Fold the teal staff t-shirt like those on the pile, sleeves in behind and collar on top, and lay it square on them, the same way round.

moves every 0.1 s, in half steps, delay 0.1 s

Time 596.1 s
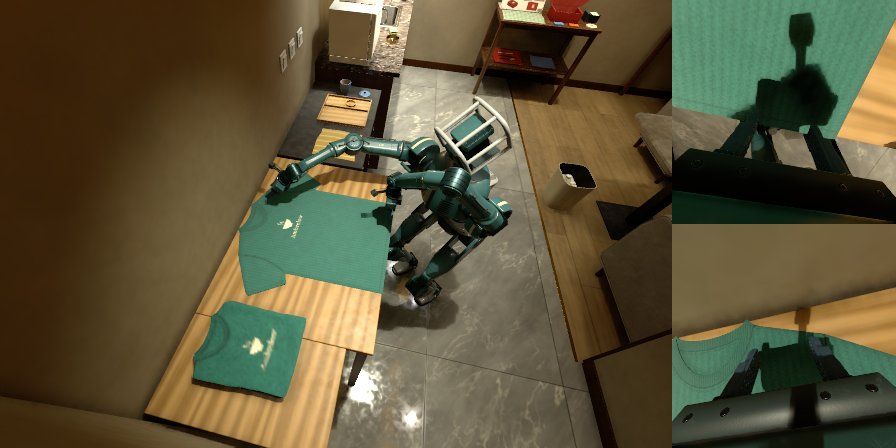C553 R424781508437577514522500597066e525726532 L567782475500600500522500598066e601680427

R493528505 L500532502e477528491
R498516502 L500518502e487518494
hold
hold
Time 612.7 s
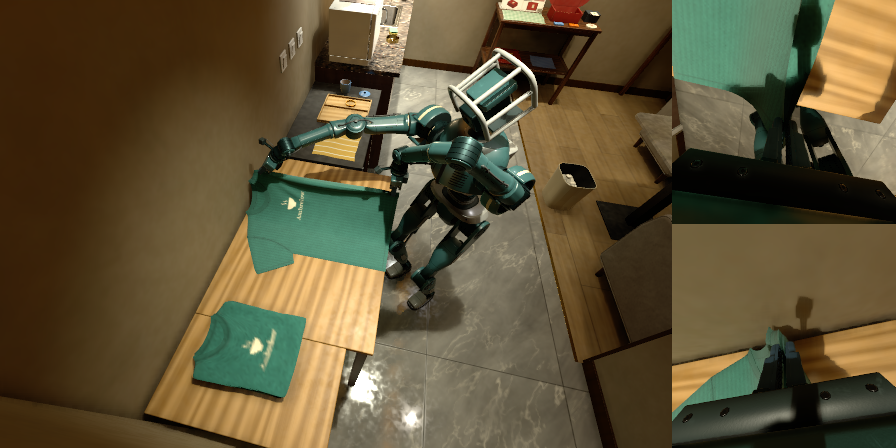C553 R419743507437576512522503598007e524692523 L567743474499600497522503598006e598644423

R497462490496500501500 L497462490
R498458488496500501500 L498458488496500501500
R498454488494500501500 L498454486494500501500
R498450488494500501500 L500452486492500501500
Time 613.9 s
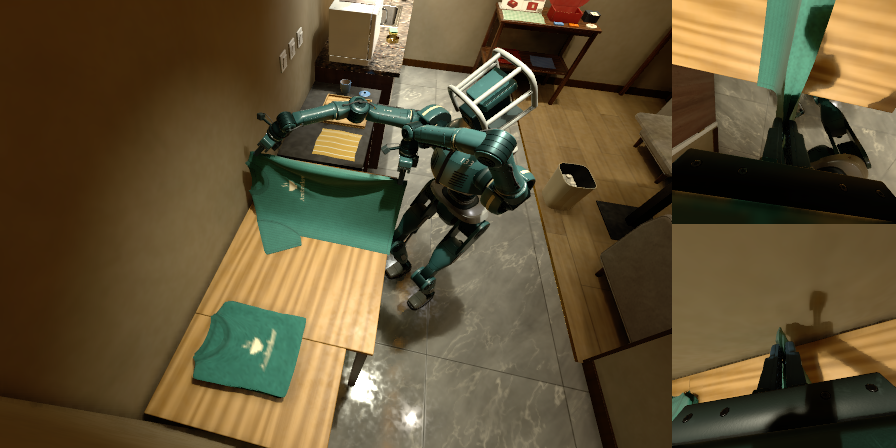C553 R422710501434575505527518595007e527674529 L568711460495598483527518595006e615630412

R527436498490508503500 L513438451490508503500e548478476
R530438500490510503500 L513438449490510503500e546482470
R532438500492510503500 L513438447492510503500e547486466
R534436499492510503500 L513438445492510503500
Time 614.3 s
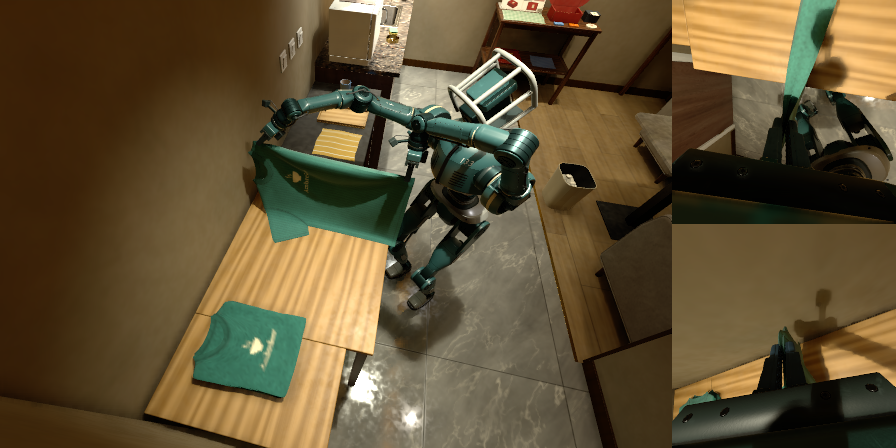C553 R428697500433574504533525591007e530666536 L571697449491597476533525591006e626626405

R538436499492512503500 L516438442490512503500
R542438502489514505500 L516440442490514503500
R544440502489514505500 L516442440489512505500
R546442502491512505500e521466525 L515442437489512505500
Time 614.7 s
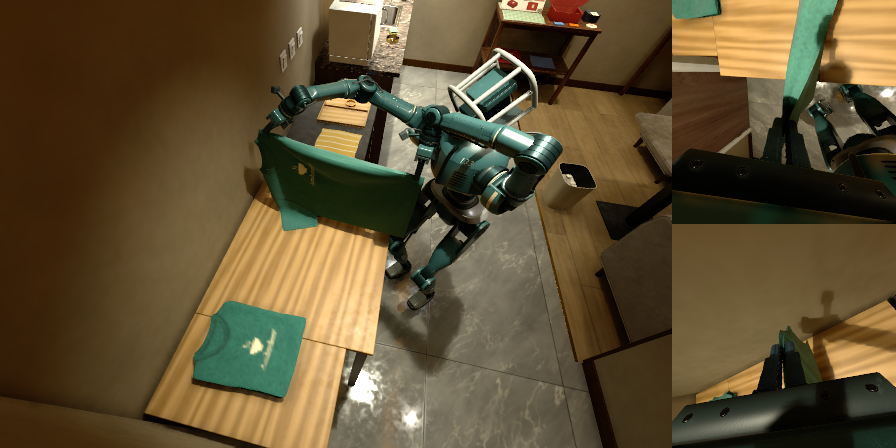C553 R438681500431572505541533585007e534659542 L575682434485594470541533585006e636625397

R548444500491512505500e521464521 L515444437489514505500
R550444501491514505500 L515444437491514505500
R552448503491514505500 L515448437491514505500e546508470
R554450501491514505500 L515452437491514505500e546510472
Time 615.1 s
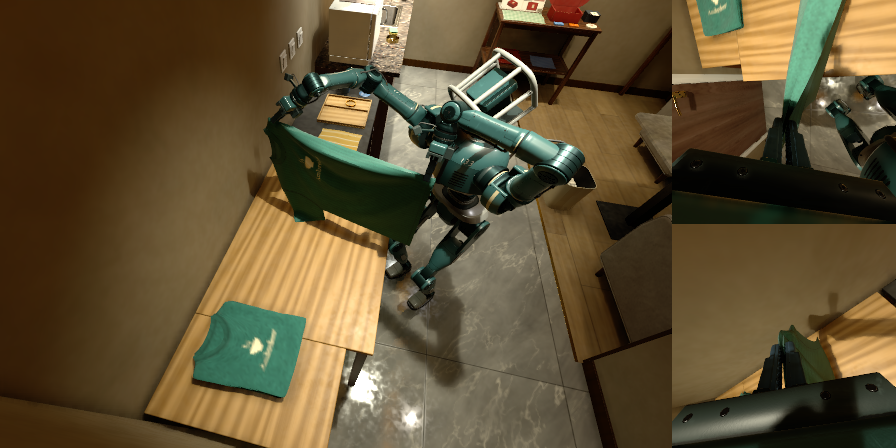C553 R449669500428569508548541578007e539653547 L578670420479592466548540578006e646627389

R556454502491514505500 L512454439491514505500
R556456502491516505500 L512456439491514507500
R556460502491516505500 L512460439491514507500
R559464500491514505500 L510464441491514505500
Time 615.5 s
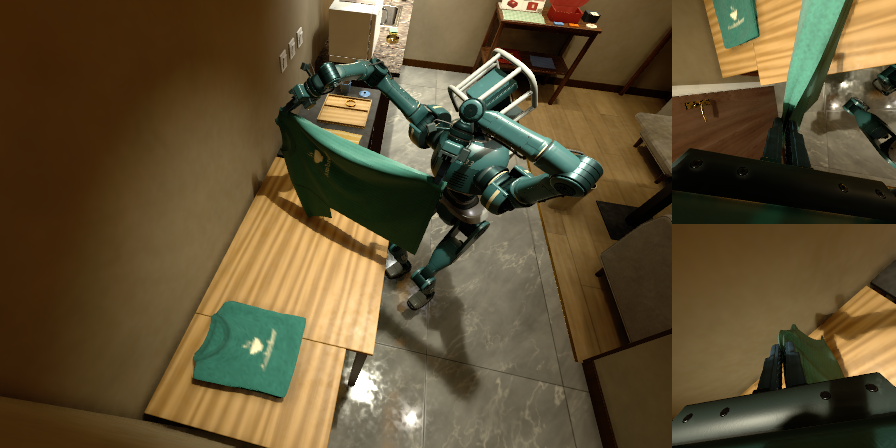C553 R460661501427567511554547570007e543648551 L581661408471589463554546571006e655631382

R559468500493514505500 L510470443491514505500
R559472500493514505500 L507474445491514507500e534520474
R559478498493514505500 L507478445493514507500e534522474
R559484498493514505500 L507482446493514505500e530526474
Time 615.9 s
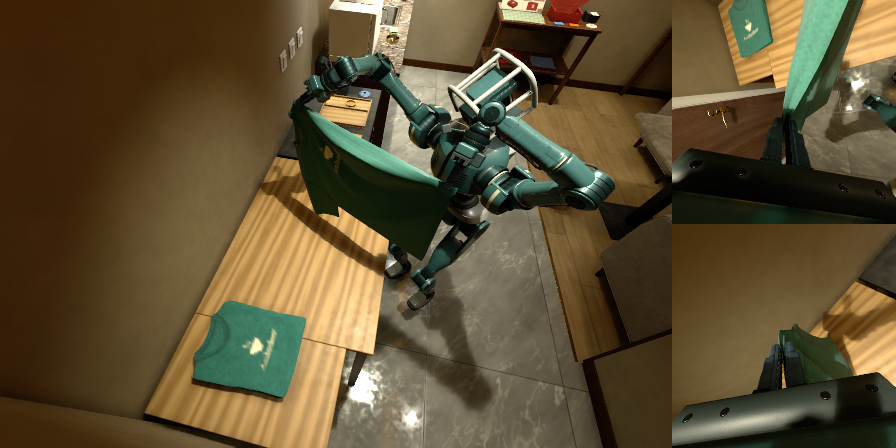C553 R473654501425565515558553562007e547645554 L583655395463585462559553561006e662636376

R557488498495514505500 L507488450493514505500e526528475
R557492500495514505500 L504492452495512507500e526528475
R557496500495512505500 L506496454495512507500
R555500497495512505500 L506498456495512505500
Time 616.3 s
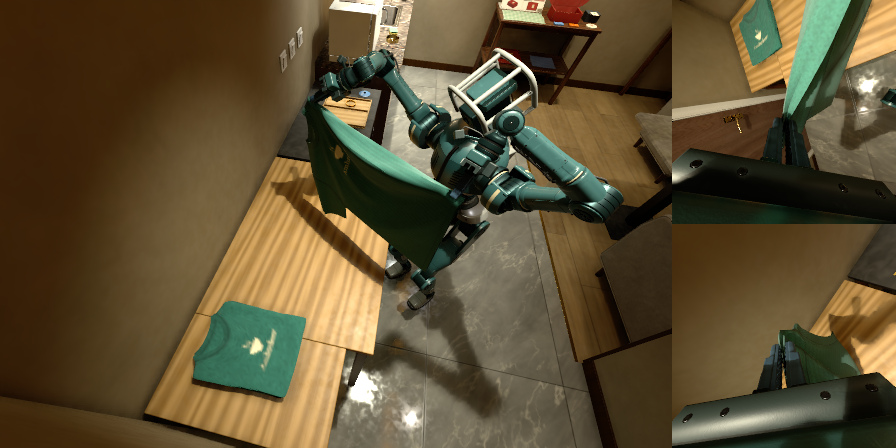C553 R486651500424562520562558553007e550642556 L584652384456581462562558553006e667642370

R551502497495512505500 L503500460495510505500
R549500497496512503500 L503500462495510505500
R547500496496510503500 L503498466495510505500e507534477
R543500496497510504500 L502498468495510505500
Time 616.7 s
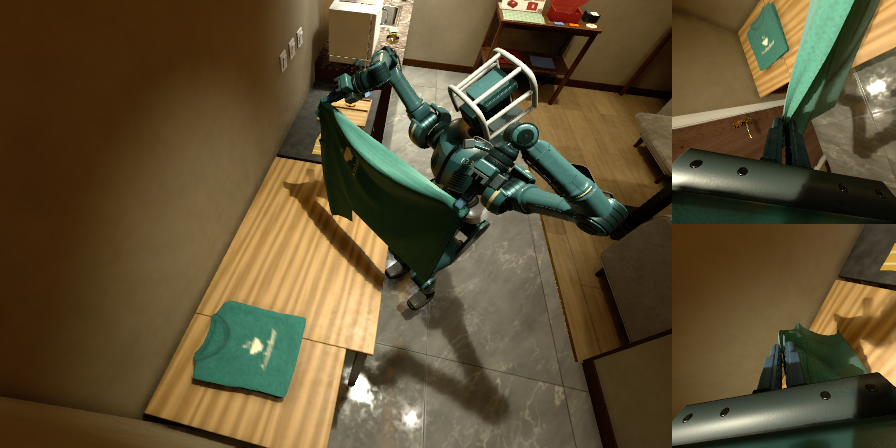C553 R497652499424560525563563545007e553640556 L585652376449578464564562545006e670649365

R539500497497510504500 L502500470497508504500
R537500497497508504500 L501500474497508504500
R533500498497506504500 L501498478497506504500
R529500498498506502500e513488496 L502498482497506504500
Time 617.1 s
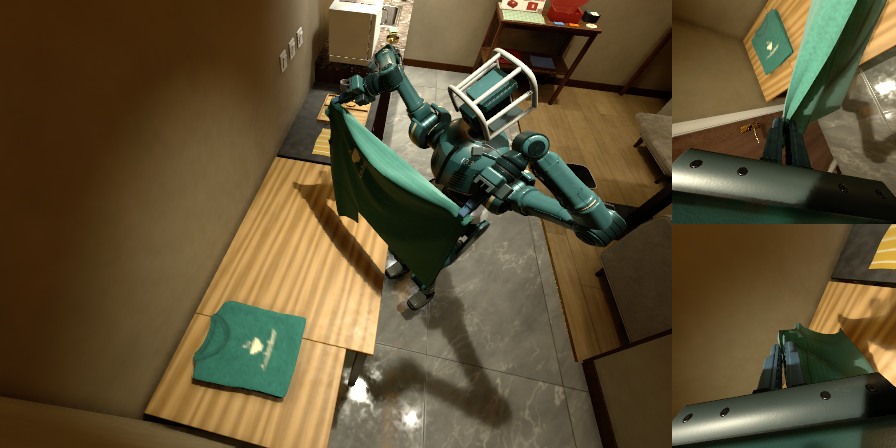C553 R506652499423557529564566540007e554638555 L585652369444576465564565540006e673654362

R523500497500506502500 L502500484
R518500498500504502500 L500500488500504502500
R512500500 L499500492
R506500499 L501500496498502502500
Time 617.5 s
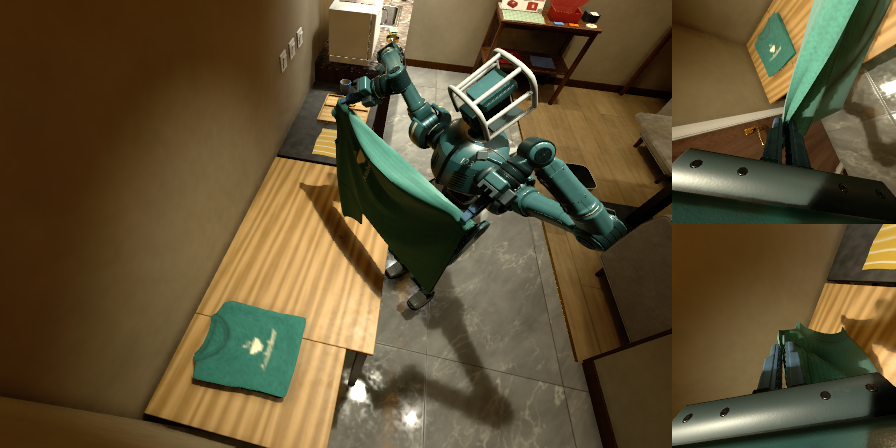C553 R511652498423557530564567538007e556636554 L585652366442575467565567537006e674656362

R504500501500502500500
R502500500 L500500498500500500500
hold
hold
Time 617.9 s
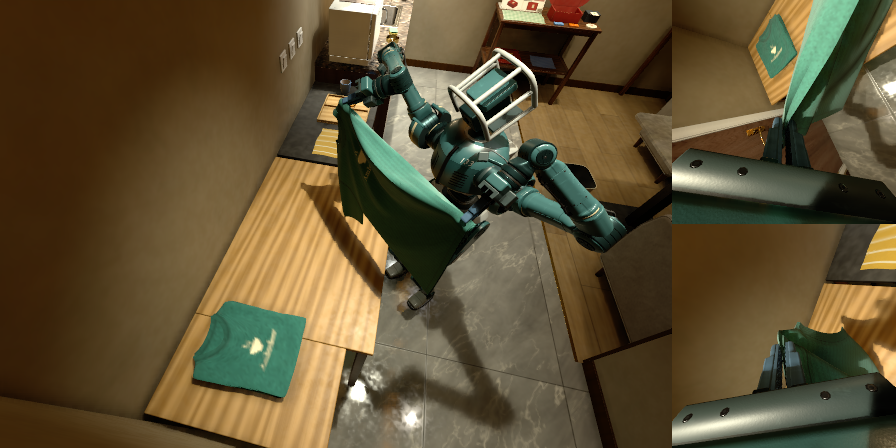C553 R511652498424557531564567537007e556636554 L586652366442574467564567537006e674656361

hold
hold
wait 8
B501502495
B503507485
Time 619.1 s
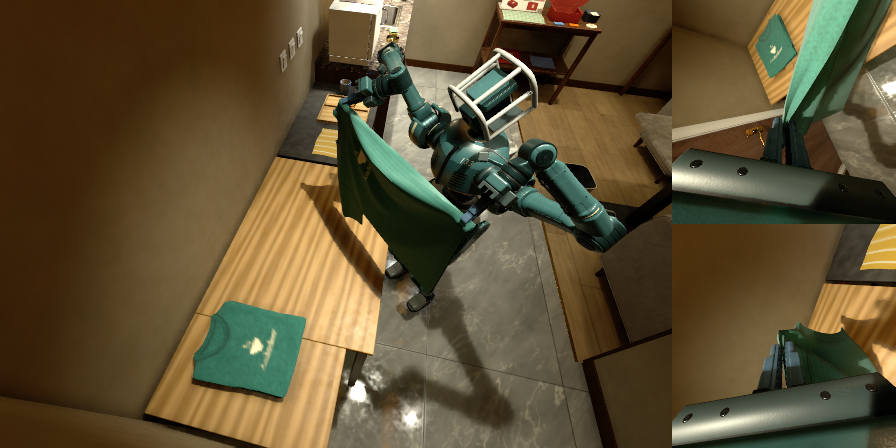C553 R511652498424557531565567537007e556636554 L585652366442574467565567537006e673656361

B505513473
B506518462
B508522453
B511526444
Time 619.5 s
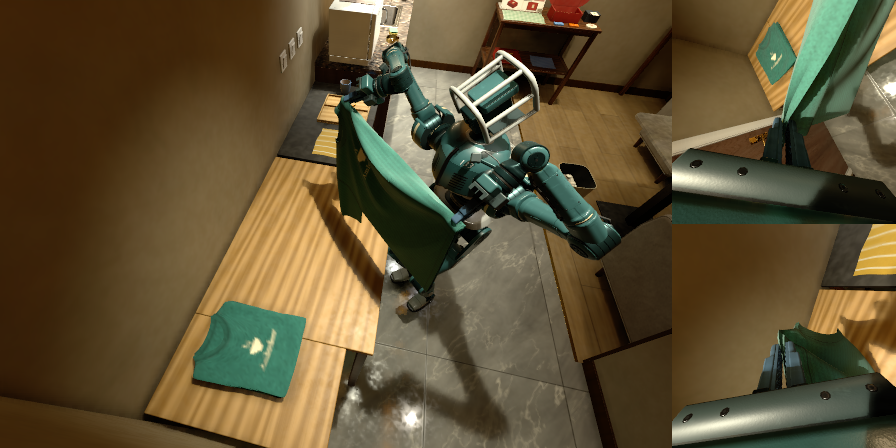C553 R515652505428557539568567530007e566636555 L574652365438574473568567529006e661656351

B512530436
B513532431
B514534428
B515535425
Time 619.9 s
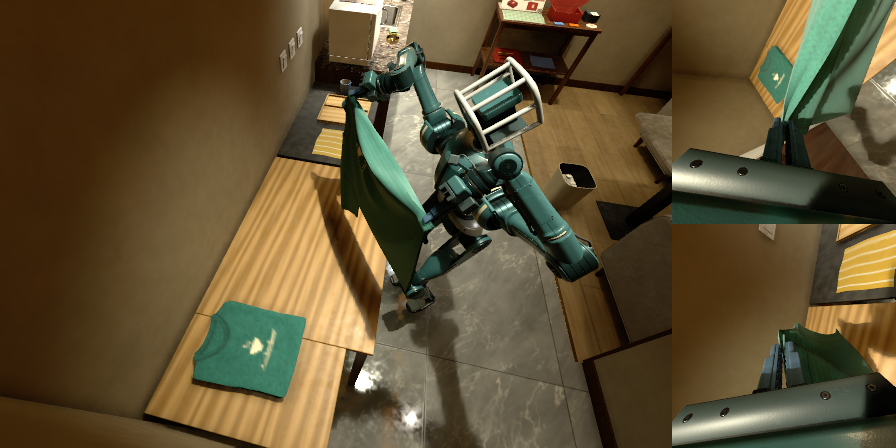C553 R523652515437557553573567515007e583636554 L552652366434574487573567515006e634656334

B515535424
L500500500 B515534426
B514533430
B512530435
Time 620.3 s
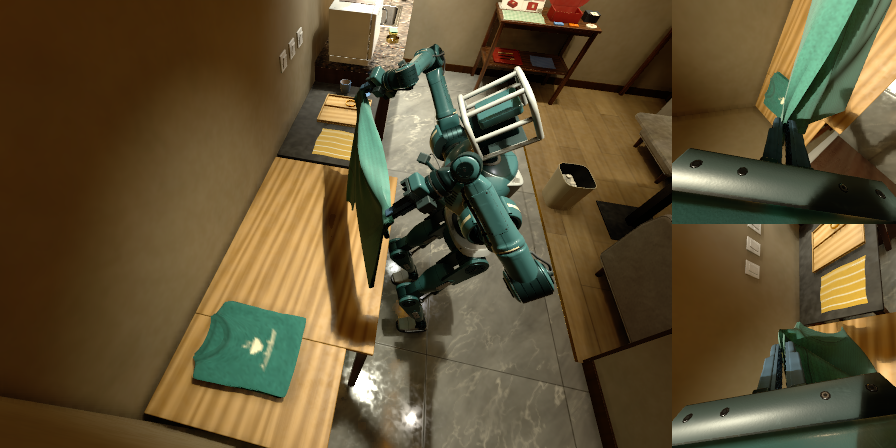C553 R532652524449557565574567500007e601636549 L531652372433574500574567500006e602656323

B511527441
B509523449
B508519458
B506515469
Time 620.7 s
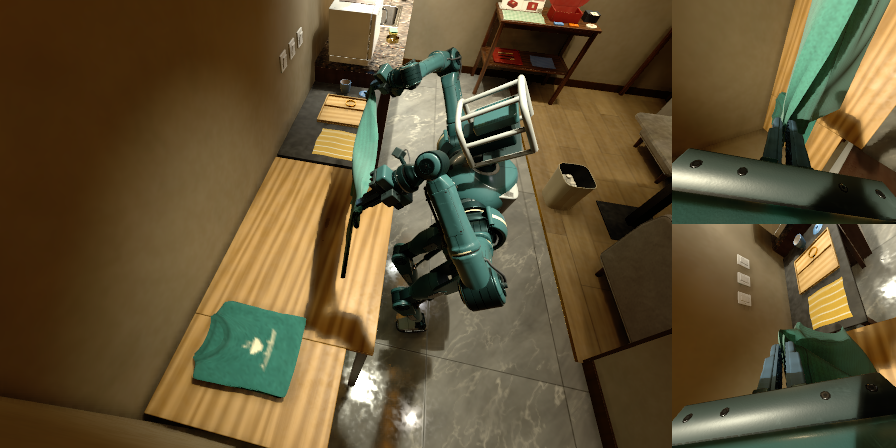C553 R543652530462557573573567486007e613636543 L514652381434574512573567486006e578656320

B503510480
B501504491
hold
hold
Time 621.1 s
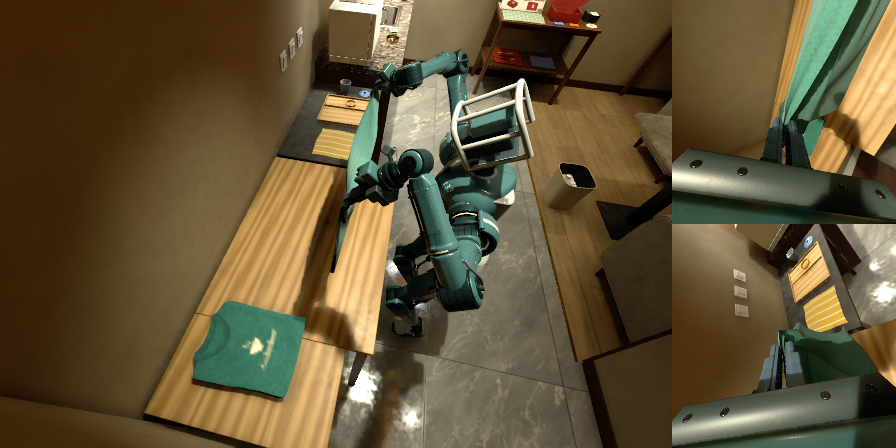C553 R545652531465557575573567484007e616636542 L510652383435574515572567483006e573656320

hold
hold
hold
hold
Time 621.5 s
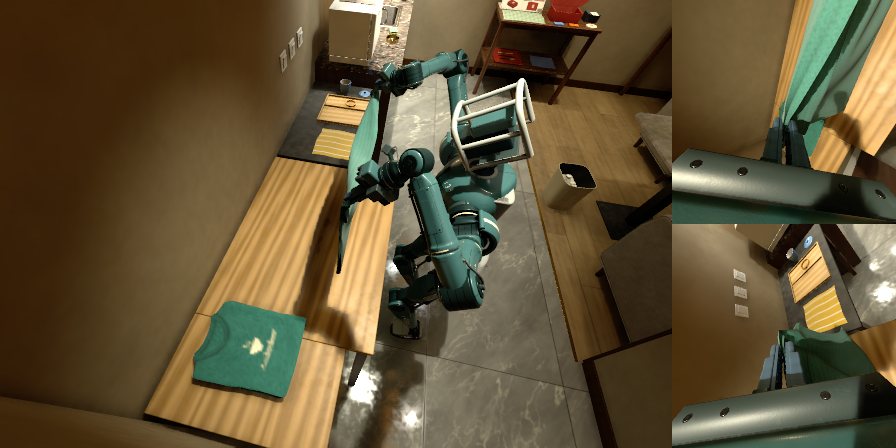C553 R545652531465557575573567484007e616636542 L511652383435574515572567484006e573656320

hold
hold
hold
hold
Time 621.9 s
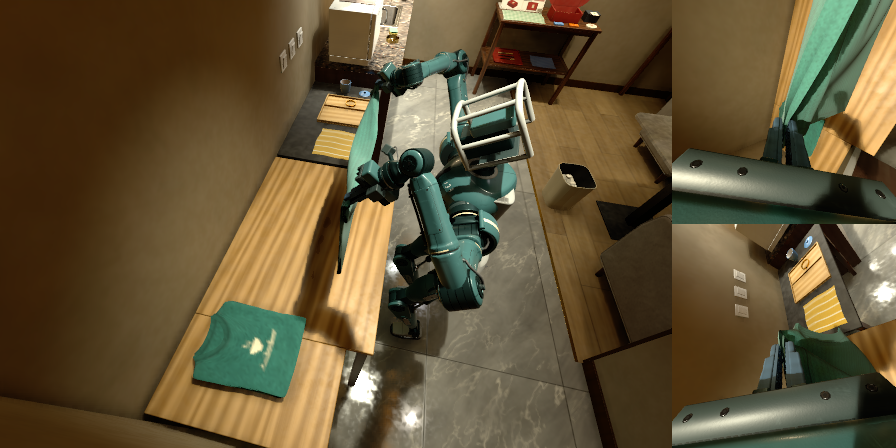C553 R545652531465557575573567484007e616636542 L510652383435574515572567484006e573656320

hold
hold
hold
hold
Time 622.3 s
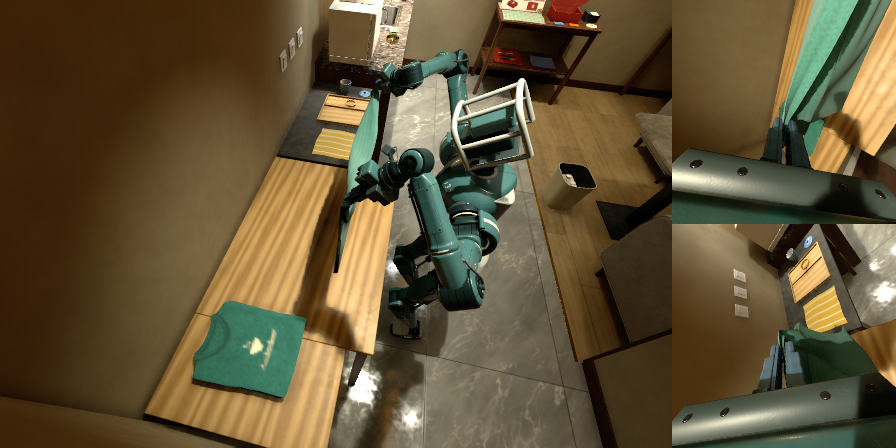C553 R545652531465557575573567484007e616636542 L510652383435574515572567484006e573656320

hold
hold
hold
hold
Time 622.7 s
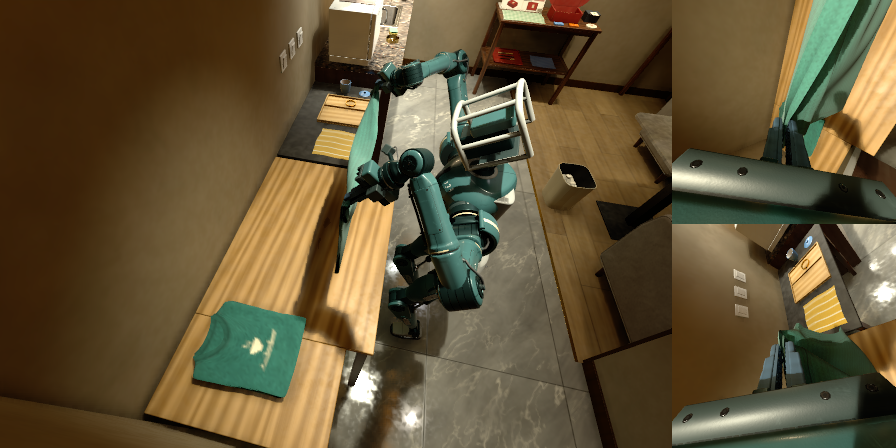C553 R545652531465557575573567484007e616636542 L510652383435574515572567484006e573656320

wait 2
R508502499 L506502497
R516502498498500502500 L513504496
R521504497498498502500 L519504494
R521508497498498502500 L521506493500500502500
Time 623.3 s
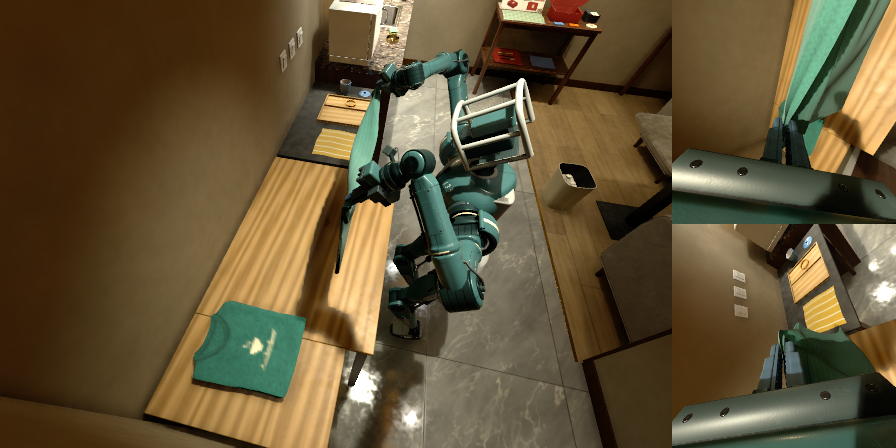C553 R548652531464557574572567483007e618637543 L513653382435574515572567483006e574657319

R523510497498498502500 L523510493
R525510497498498502500 L525510491500500502500
R525510497498498502500 L528510490e502522488
R527510498498498502500 L527510492500500502500
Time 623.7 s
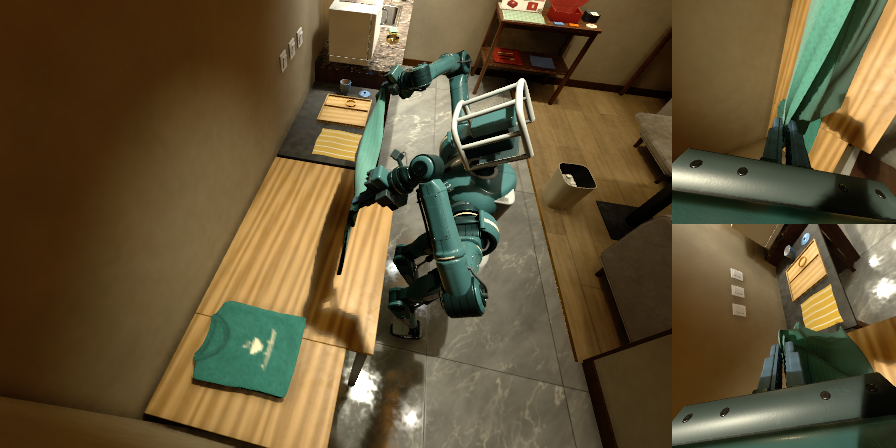C553 R553655530462558572572568484007e621639546 L518655381433573515571568483006e575661316

R525510497498498502500 L525512491
R525510497498498502500 L525510491
R525510497498498502500e521504509 L523510493502500500500
R521510497498498502500e521502507 L521508493
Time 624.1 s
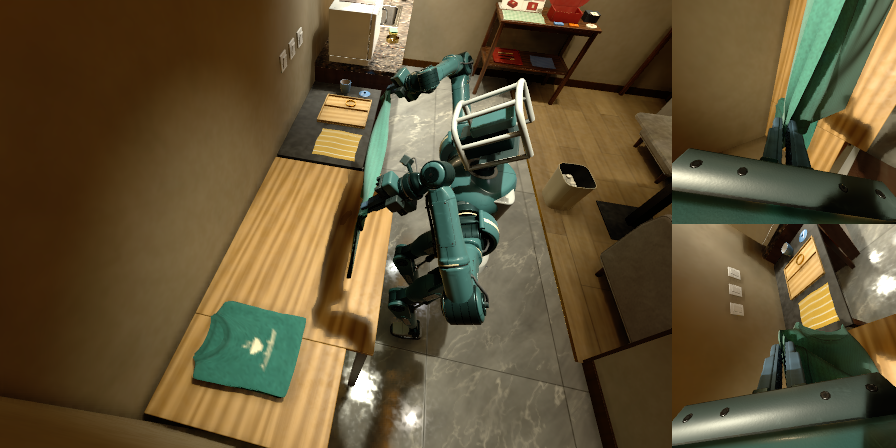C553 R558657529460558571571569484007e625640548 L523657379433573515571569483006e577665314

R517508496 L519506492500500502500
R514506498500500502500 L515506494
hold
R502500500500500500500
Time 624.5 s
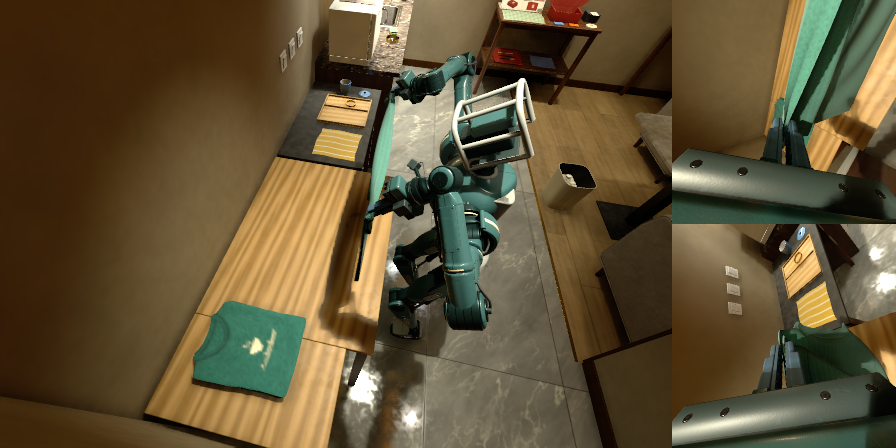C553 R561658529458558570570570484007e627641549 L527659378432572515570570484006e578667312

L500500500
hold
L500502500
R490510503 L490510503500498500500
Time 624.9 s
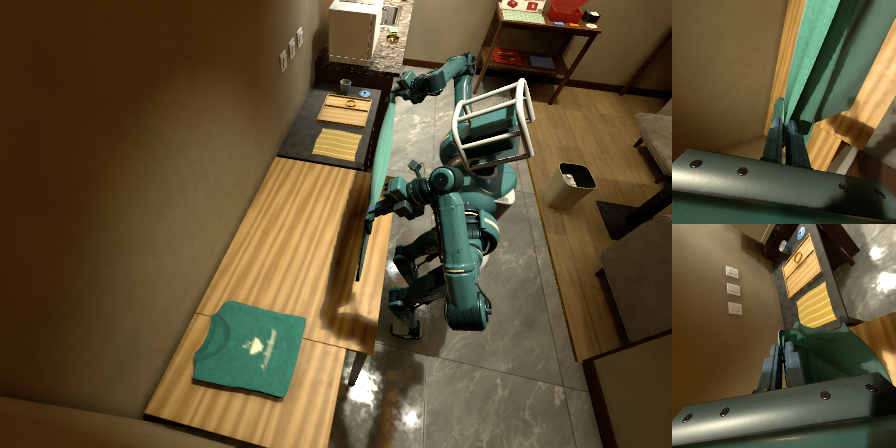C553 R561658529458558570570569484007e627641549 L527659378432572515570569484006e578667312

R479522507498500498500 L479522505500498498500
R473530508 L471528504
R471528508500498498500 L469528504500500498500
R462524509500498498500 L463524507498500498500
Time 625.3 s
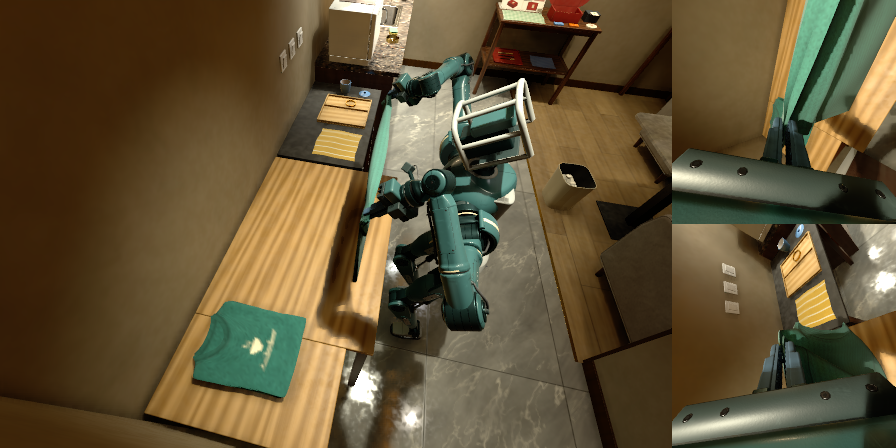C553 R557663530459559569571568484007e624643550 L522663379433573515571569484006e577668312

R450520511499500496500 L452520510499500496500
R444520515499500496500e469498490 L444518511499500496500
R444520515501500496500 L444518511501500496500
R446518513501500496500 L446518511501500496500
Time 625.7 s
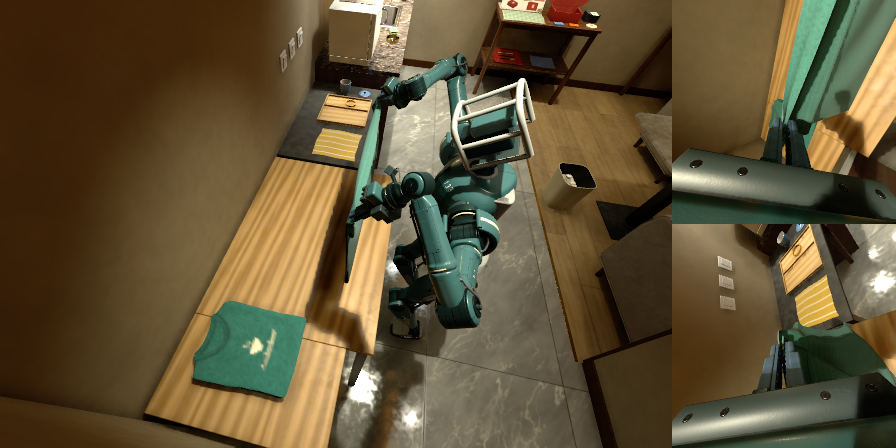C553 R544668533461561569574566484007e617643549 L510669381436575514574566484006e572667315

R446518513499500496500 L446520511499500496500e482486516
R448528513499500496500 L448528511
R452538512 L454536510498500498500
R454544510500498498500 L457542508499500496500
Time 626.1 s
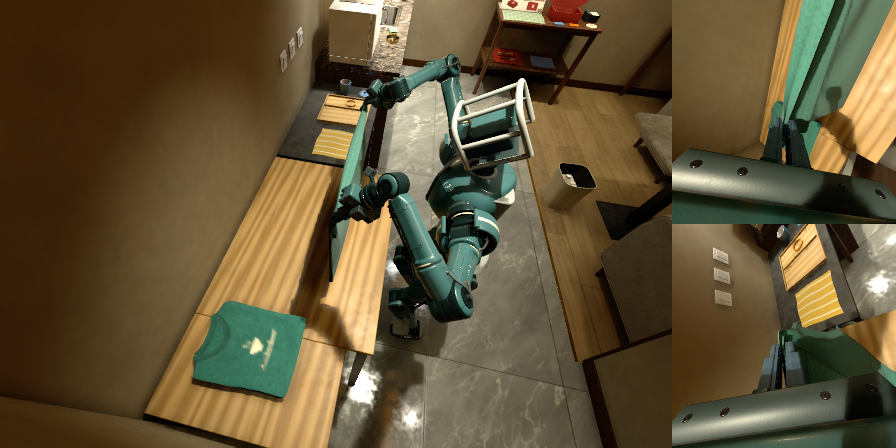C553 R534673535463563569576563483007e609644547 L500674383438577514575564483006e568666318

R455544508499498496500 L455542508501500496500
R456544510499500496500 L454544510500500498500
R456544510 L456544510500500498500
R454544510500500498500e467510490 L456542510499500496500
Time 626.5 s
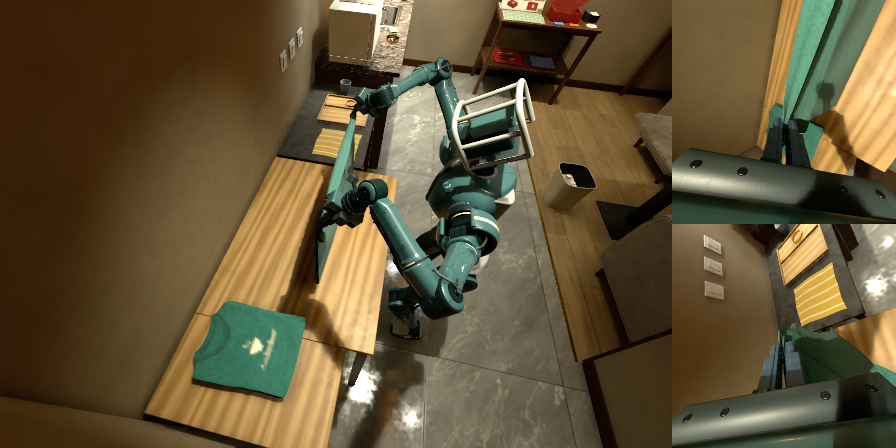C553 R524683538465564568577561483007e602647546 L490684386440579513577561483006e563667321

R454544510499500496500e465510487 L454542510499500496500
R454544510499500496500 L454544510501500496500
R454544510499500496500 L455544508501500496500
R454544510 L457544508498500498500
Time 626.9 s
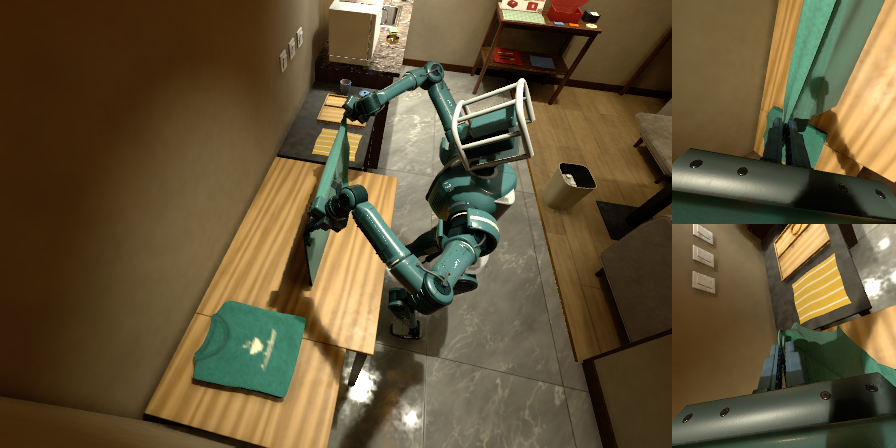C553 R513694540467566568579558482007e593650543 L478695388443581513580558483006e557668325

R454542510501498496500 L456542510498500498500e477498523
R456544510501498496500 L456542510499500496500
R457544508498500498500 L454542510
R455544508498500498500 L454546510501500496500
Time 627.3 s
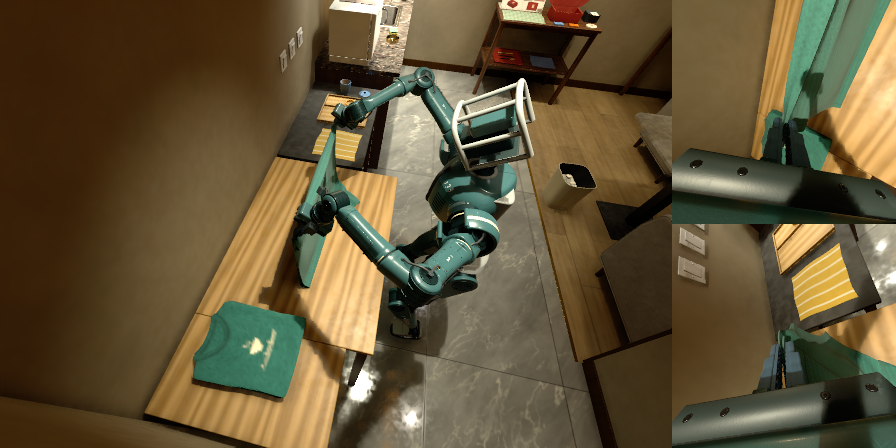C553 R505703542469567567581556482007e585655540 L470703390445583512581556482006e551668331

R454542510501500496500 L454544510501500496500
R454544510501500496500 L456542510499500496500
R454544510499498496500 L457544508
R456544510 L455544508498500498500
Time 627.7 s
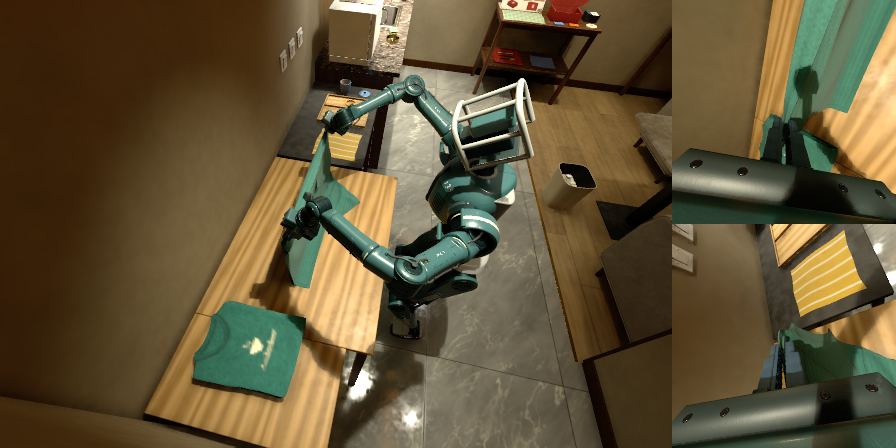C553 R494712544471568567583553481007e577662536 L460713392448585511583553482006e545671338

R457542508498500498500 L457542508499500496500
R467534506501500496500 L466532510
R477522503 L477522505500500498500
R483516504500500500500 L484516502
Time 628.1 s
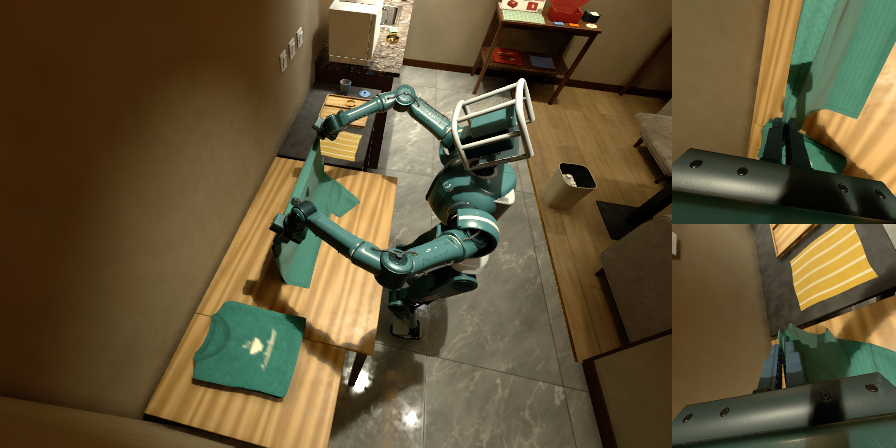C553 R486721546473570566584550481007e570668531 L451721394450586511584551481006e540674344

R485514504498500500500 L486514502500500498500
R490510503 L490510503
hold
hold
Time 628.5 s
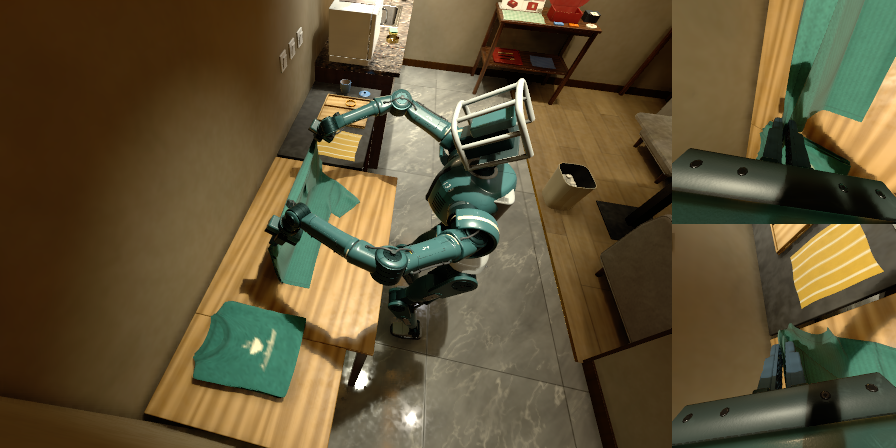C553 R483723547473570566584550481007e569670530 L449724395452587511585550481006e538676346

hold
hold
hold
R514510500 L512508498
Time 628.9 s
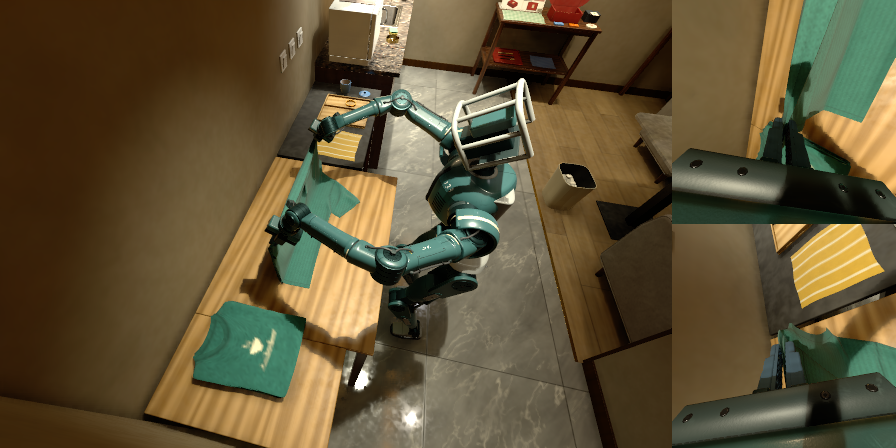C553 R483723547473570566584550481007e569670530 L449724395451587511585550481006e538676346

R527522498502500498500 L525518495498500502500
R531526496 L531524494
R529524496 L529526492500500500500
R529524496 L529526492
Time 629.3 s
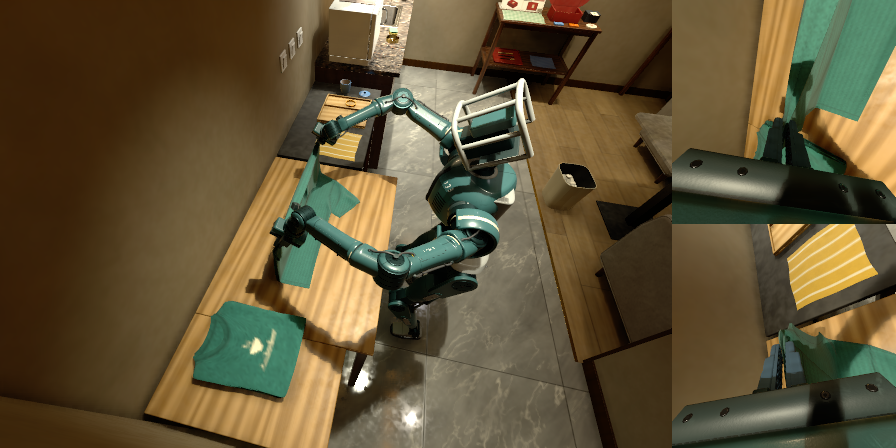C553 R489727546473570566585550482007e571670534 L454728394451586510584550481006e541676341

R531524492e513510524 L531524494e515500478
R537522493e517510526 L535520493e518498474
R542518491 L542516489e520500470
R544516490 L546516488
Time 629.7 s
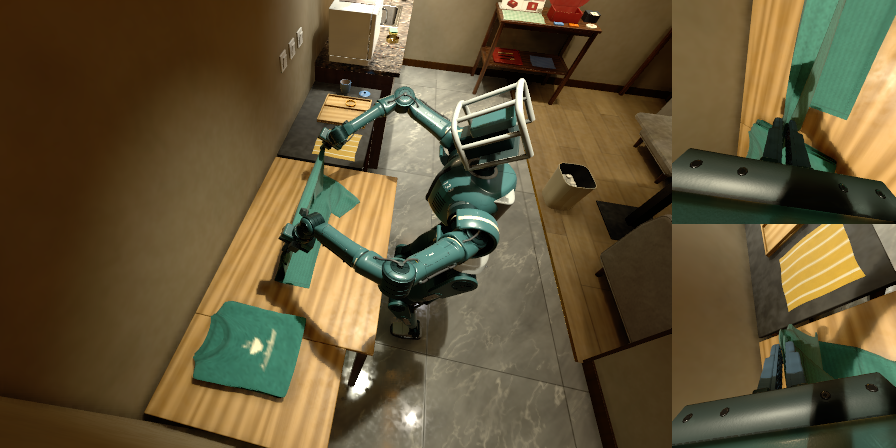C553 R496732544473570567585550482007e575671539 L461733392451586511584550481006e545677335

R544516490 L546516490
R545516494 L544516490
R543516492 L544516490
R544518490 L544516490
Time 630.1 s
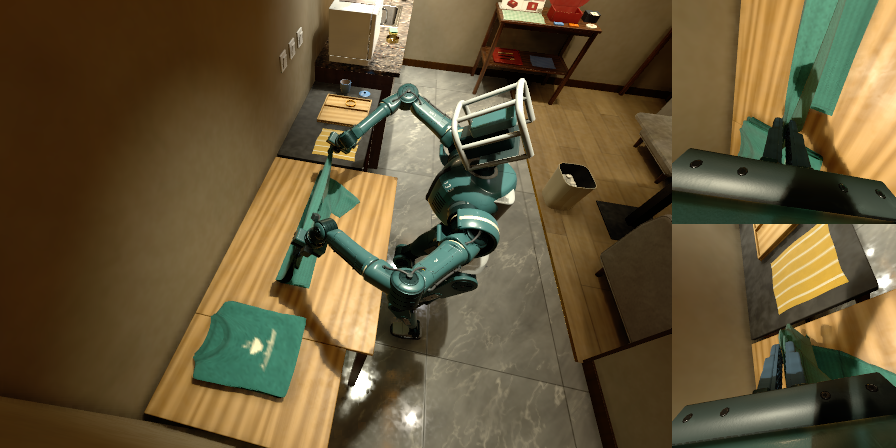C553 R506736542473570567585550482007e579670543 L471737390451586511584550481006e550678328

R543518492 L544518490
R541524493 L540524491
R537532493e510522517 L537532493500500500500
R535536493500502500500e509532519 L535536493500500502500
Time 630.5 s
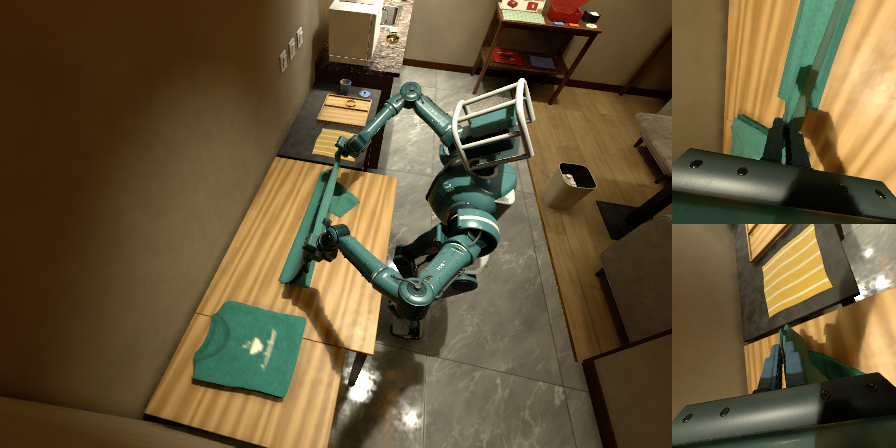C553 R515741540473570567585550482007e582672547 L480741388451586511584550481006e554681323

R535538493500502502500 L533536492
R536536491500500502500 L535534493
R533536492 L535534493e516506484
R535536493 L535536493500500502500
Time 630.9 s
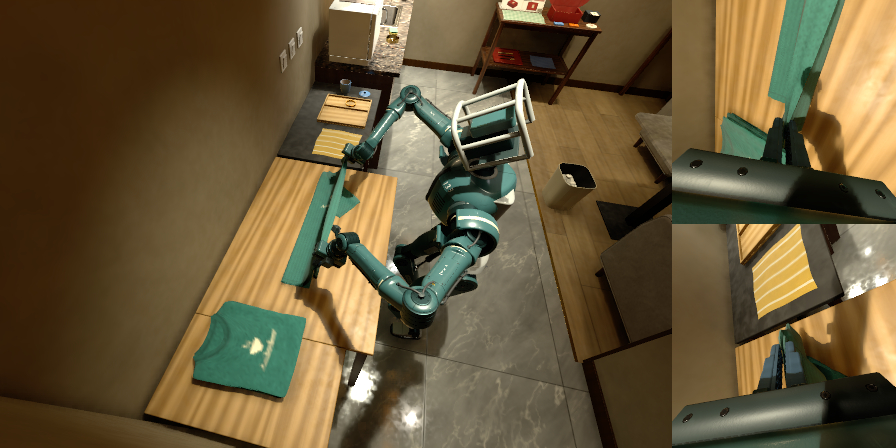C553 R523748538473569567584551481007e584677550 L488749386450586511584551481006e558684320

R535536493 L533534492
R533536492500500502500 L535534493
R536536491 L535536493502498500500
R535536493 L533536492
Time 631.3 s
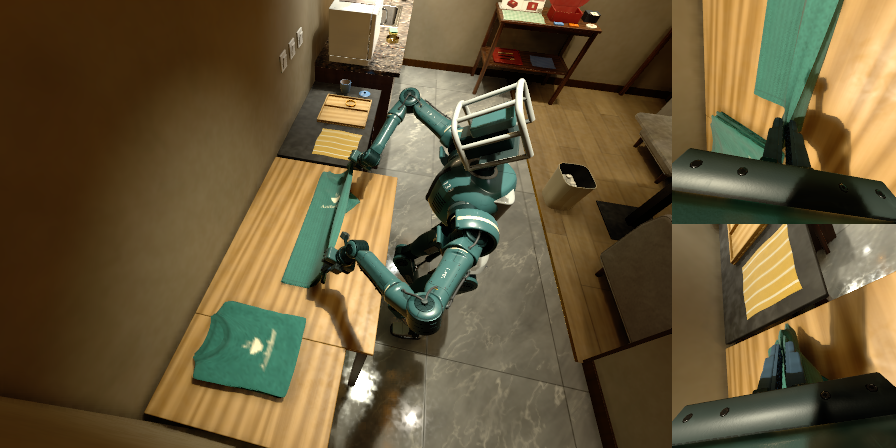C553 R530756536472569566583552482007e584681551 L495757385449585511583552481006e561687317

R535536493 L535536493500500502500
R533536492500500502500 L535534493
R533534492 L531532492
R521520495 L519520494
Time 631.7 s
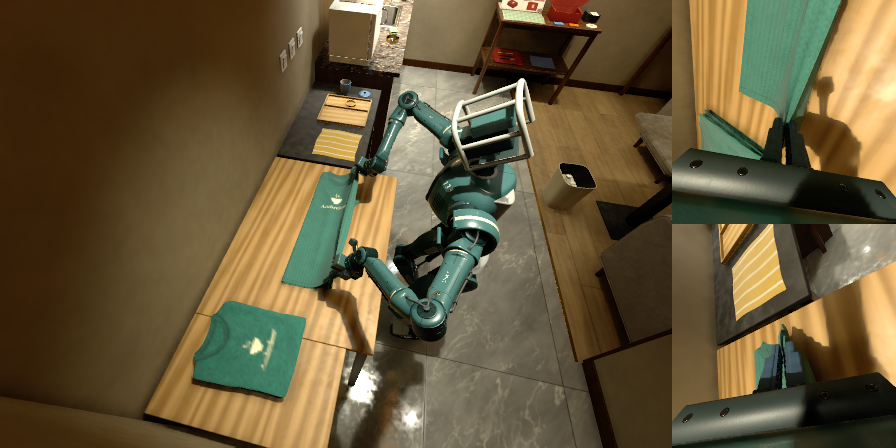C553 R538764534471569566583553482007e584685552 L503765383448585511583553481006e564691314

hold
hold
hold
hold
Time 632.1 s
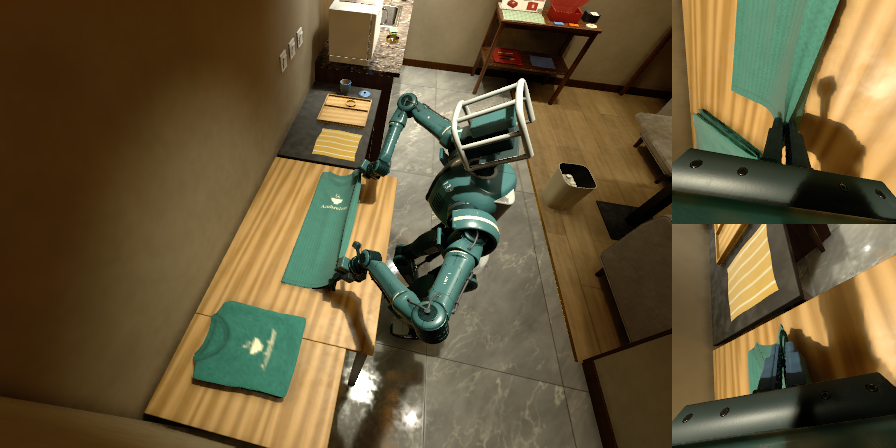C553 R540766534471569566583553482007e584686552 L505767383448585511583553481006e565691314

hold
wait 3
L502500500
hold
L500500500
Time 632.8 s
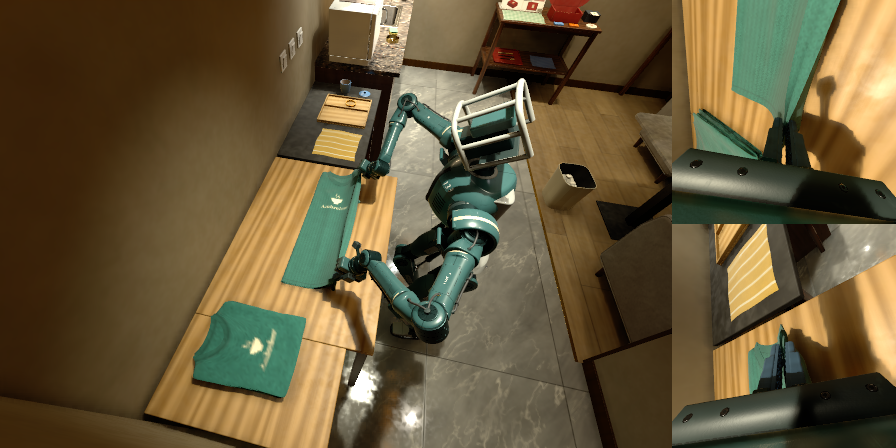C553 R539766534471569566583553482007e584686552 L505767383448585511583553481006e565691314

hold
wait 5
Le509512495
Le511522491
Re500502500 Le513530492
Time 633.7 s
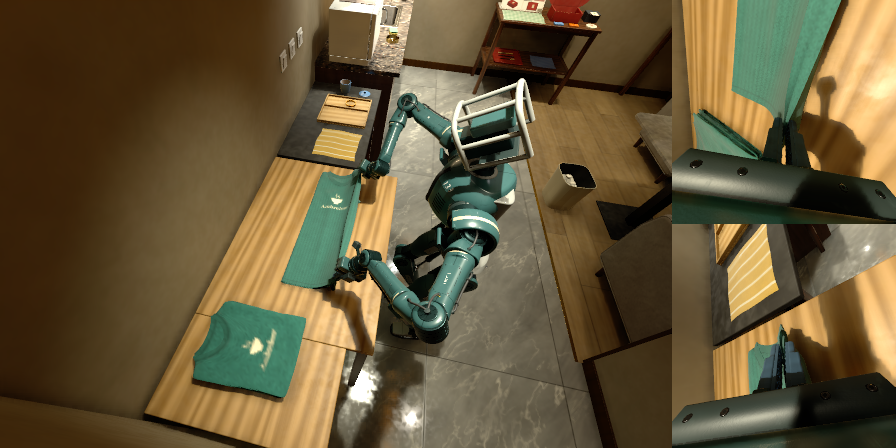C553 R539766534471569566583553482007e584686552 L505767383448585511583553481006e565692314

L500500498500500502500e515536494
L501502496e513526494
Le511524495
hold
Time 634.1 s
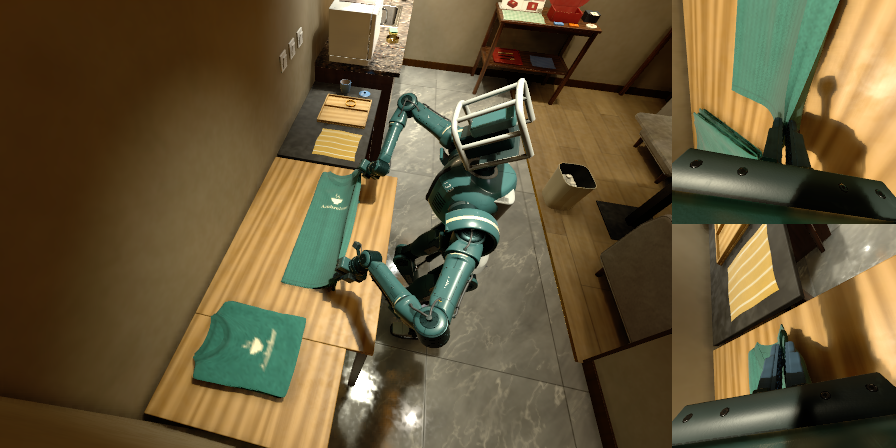C553 R539766534471569566583553482007e584686552 L505767383448584511582553481006e568699313

L500498498e508520499
Le510524497
Le510524497
L498500500e508522499
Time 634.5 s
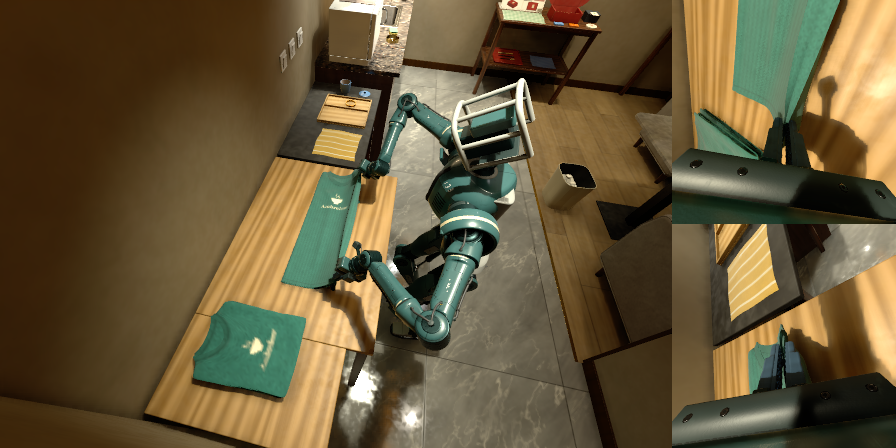C553 R539766534471569566583553482007e584686552 L505767383448585511583553482006e570703312

L498500500e508522499
Le508524501
Le508524501
Le508522501
